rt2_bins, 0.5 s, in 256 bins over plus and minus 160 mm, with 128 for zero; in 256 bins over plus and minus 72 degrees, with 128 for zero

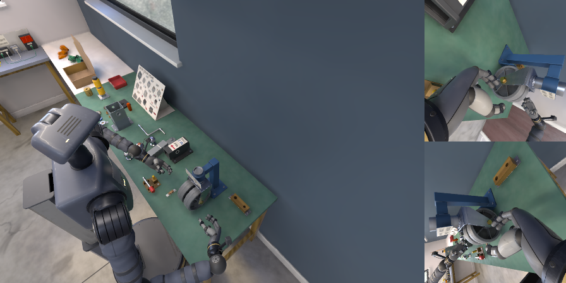R 381 -243 152, -17 98 0, 73 13 -67, 46, tips 15 16 124, 24 77 125, 6 77 125, -10 40 66, -22 39 59. L 321 109 155, 17 -99 0, -63 -11 77, 46, tips 15 -16 125, 24 -77 126, 7 -77 125, -10 -40 66, -21 -39 60. Base. Camera 235 -603 1178, 32 57 -76, 86 -50 -2

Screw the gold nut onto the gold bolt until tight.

1 128 128 128 128 128 128 133 128 128 128 128 128 128 128 128 128 128 128 128 128 128 128 128 128 128 128 128 128 134 128 128 128 128 128 128 128 128 128 128 128 128 128 128 128 128 128 128
